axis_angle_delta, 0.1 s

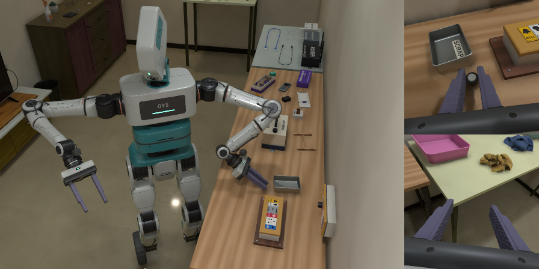R 476 -348 234, 79 29 -54, 35 -94 0, 70. L 376 414 32, 46 67 -59, 82 -57 0, 23. Base. Camera 1629 -242 1339, -78 22 -59, 28 96 -2

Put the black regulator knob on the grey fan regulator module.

right position: 0.0 0.0 0.0
left position: 2.0 -0.4 3.1; rotation: 0.04 0.02 1.00 0.7; gripper: 0.0
base: 0.0 0.0 0.0
